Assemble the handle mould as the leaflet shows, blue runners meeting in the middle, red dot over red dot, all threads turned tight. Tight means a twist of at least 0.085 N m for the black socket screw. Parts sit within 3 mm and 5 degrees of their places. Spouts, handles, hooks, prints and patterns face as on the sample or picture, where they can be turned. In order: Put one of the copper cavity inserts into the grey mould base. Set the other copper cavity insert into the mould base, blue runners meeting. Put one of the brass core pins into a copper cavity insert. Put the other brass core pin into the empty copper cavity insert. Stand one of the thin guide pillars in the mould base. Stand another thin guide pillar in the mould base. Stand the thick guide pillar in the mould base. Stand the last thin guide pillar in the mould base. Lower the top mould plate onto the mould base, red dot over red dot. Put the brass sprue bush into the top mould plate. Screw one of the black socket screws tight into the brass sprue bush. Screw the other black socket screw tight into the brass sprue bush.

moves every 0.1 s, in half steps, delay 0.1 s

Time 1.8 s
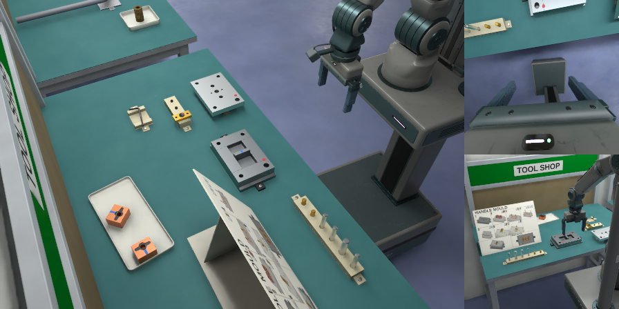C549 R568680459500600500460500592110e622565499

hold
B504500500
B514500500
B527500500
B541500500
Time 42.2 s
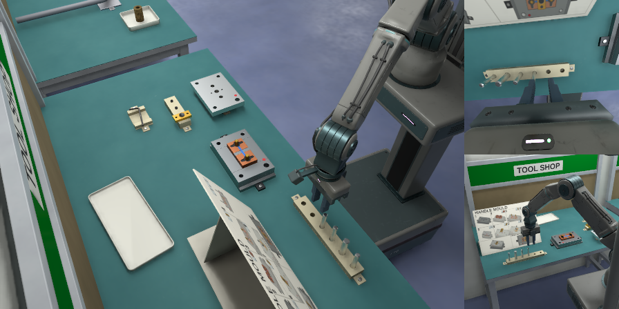C549 R554713394500600500454500589026e598602449

R508500494
hold
R500500500
R500504500
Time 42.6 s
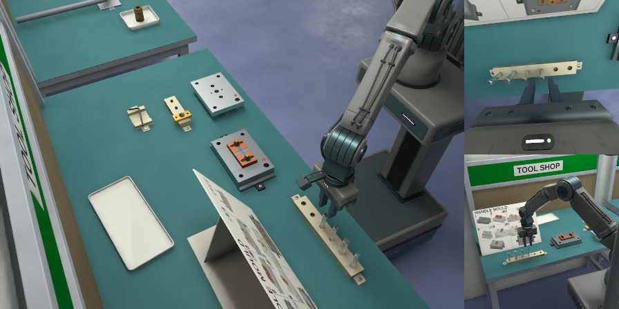C549 R557713391500600500454500589026e599602447

R500514500
R500528500
R500538500
R498542499
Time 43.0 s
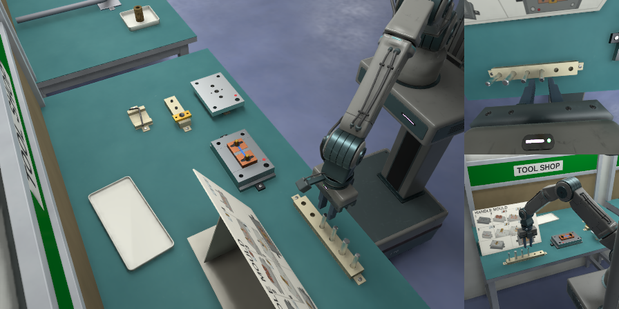C549 R557716391500600500454500589026e599604447

R500538500
R500532500
R500518500
hold
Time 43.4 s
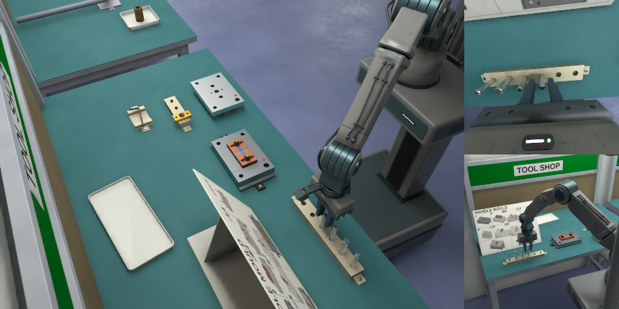C549 R557723391500600500454500589026e597608444

hold
R500498500498500499474
hold
hold
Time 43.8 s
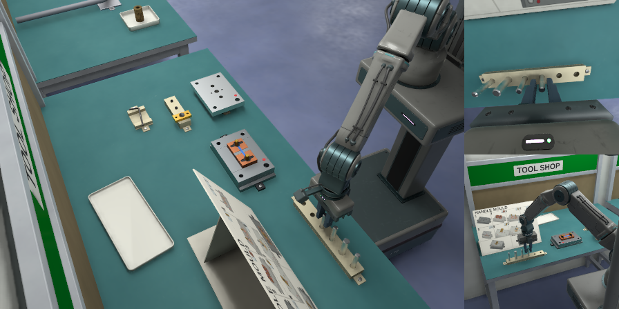C549 R557724391500600500454500589011e597608444

hold
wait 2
R499474502
R496448505
R483424520
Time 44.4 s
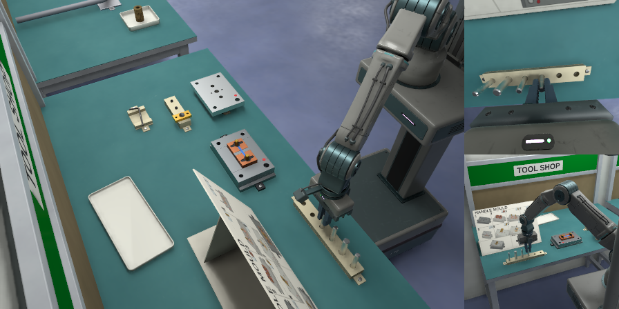C549 R557723391501600500454501589011e597607445

R466422538
R445440556
R433464569502500501500
R426486578
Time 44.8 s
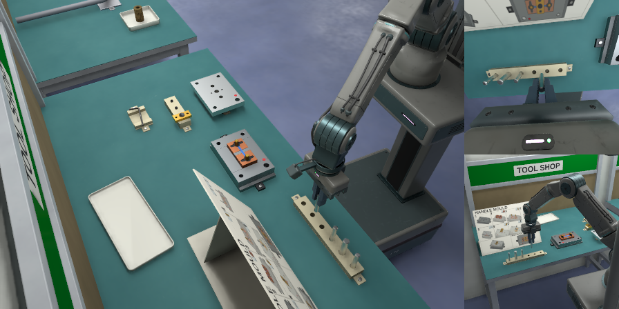C549 R550708397500600499454501589011e597599453

R424494579
R423500581e467500534
R423500581
R423500581
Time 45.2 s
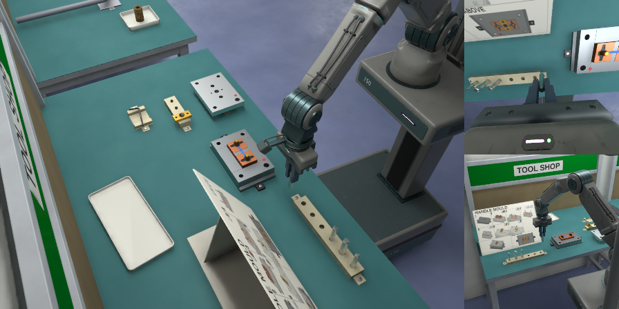C549 R535706414500600500454500589011e590597461

R423500581
R424500579499500502500
R424500579
R424498579
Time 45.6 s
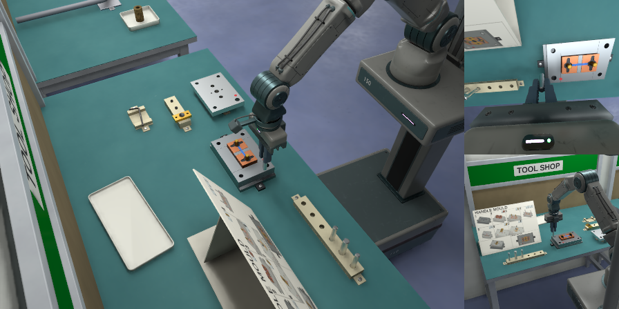C549 R519707431500600500454500589011e582599468

R423498581
R424500579
R424500579
R424508577
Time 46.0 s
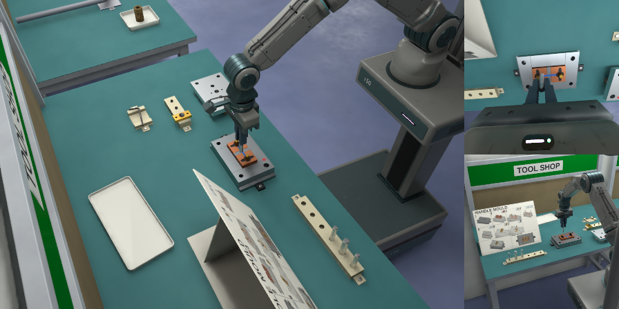C549 R503706447500600500454500589011e573603477

R430516573
R451530552
R472538529
R491528510
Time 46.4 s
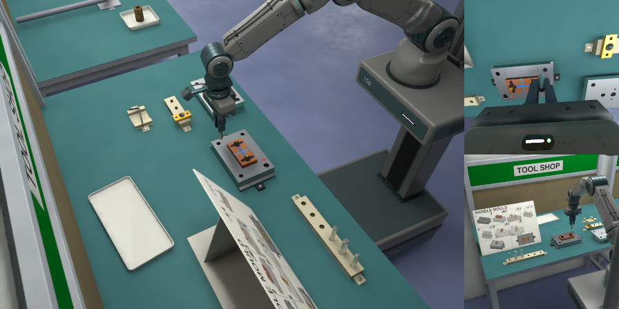C549 R489710462500600500454500589011e565611484

hold
hold
hold
hold
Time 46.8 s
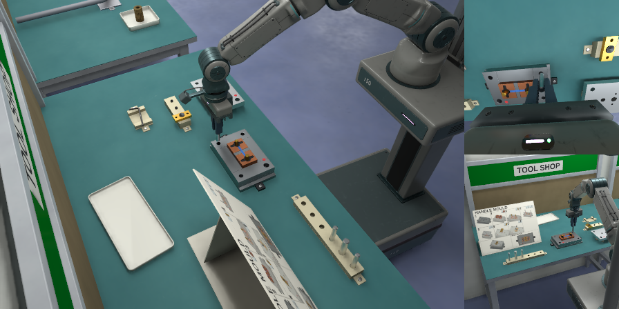C549 R488713463500600500454500589011e563614484

hold
R502506499
R502514499
R502522499
R501524498
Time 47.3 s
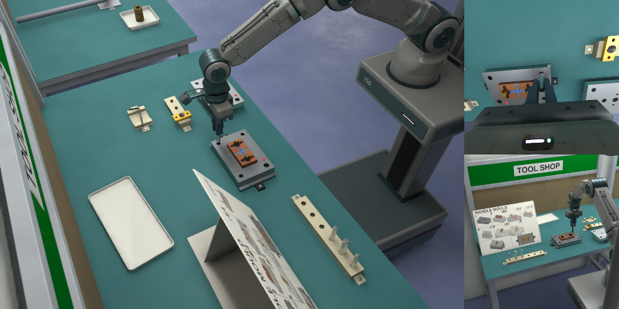C549 R488715462500600500454500589011e563614484

R500526500
R500528500
R500532500
R500534500
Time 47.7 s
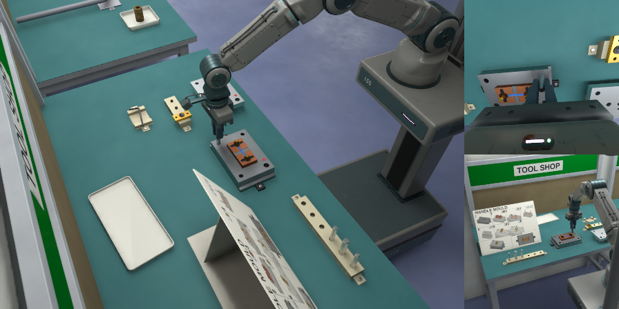C549 R488719462500600500454500589011e562616483

R500532500
R500530500
R500528500
hold
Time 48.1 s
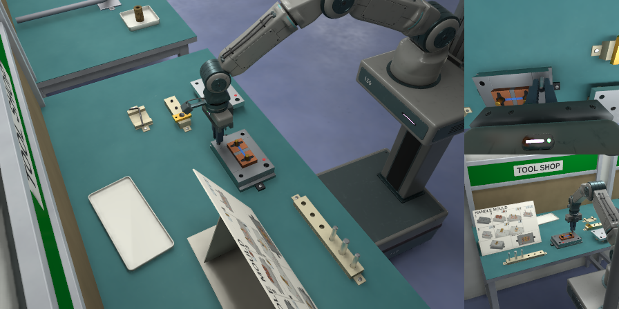C549 R488722462500600500454500589011e561619483

hold
R500514500
R500502500501500498515
R500500500
R500498500
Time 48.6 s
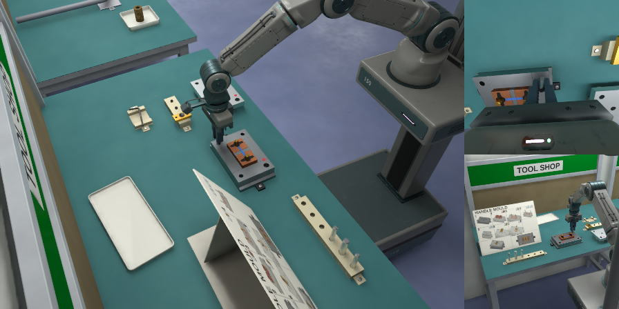C549 R488722462500600500454500589023e561619483

hold
hold
hold
R500476500
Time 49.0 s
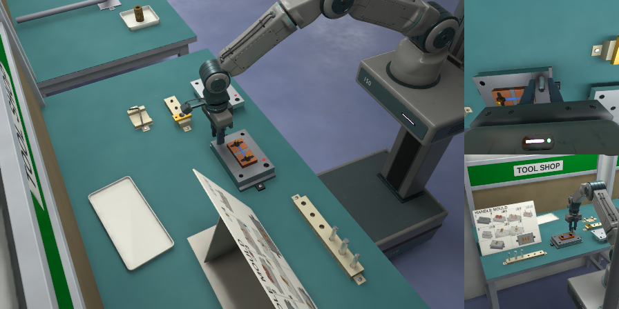C549 R488722462500600500454500589026e561618483

R505452497
R525446474
R547458449500500500503
R564478427500500500500
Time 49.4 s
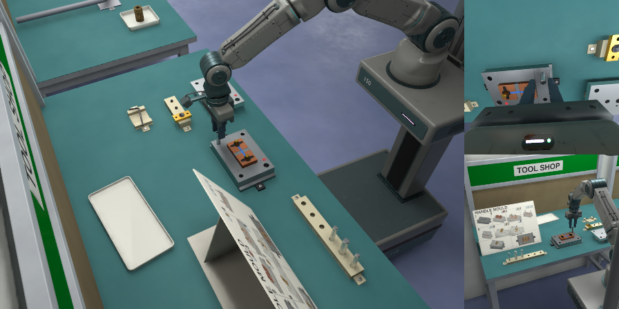C549 R490715461500600500454500589026e564613483

R573490420
R578500415
R576500415
R576500416
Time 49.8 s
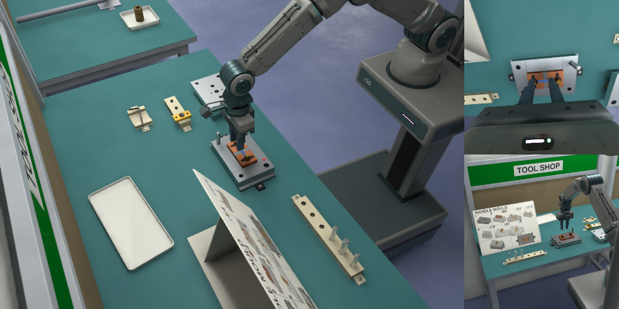C549 R504712445500600500454500589029e572606475

R576500416
R578502417
R578502415
R578502417
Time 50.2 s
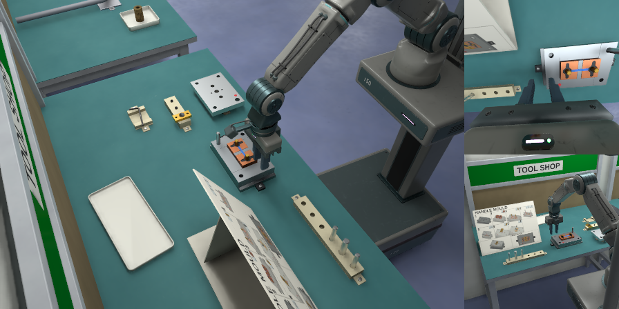C549 R520712427500600500454500589029e581602466

R576500416
R576500416
R576500416
R576502416
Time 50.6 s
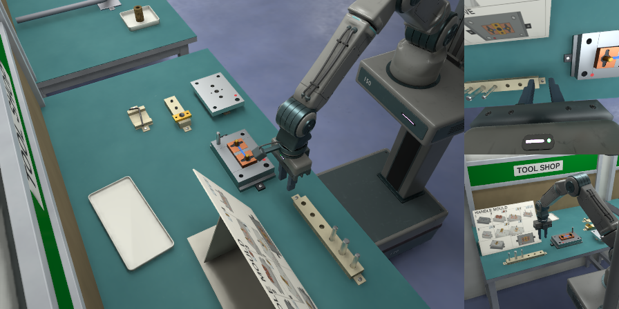C549 R536712410500600500454500589029e589601457

R576502416
R576502416
R574500420
R562500433
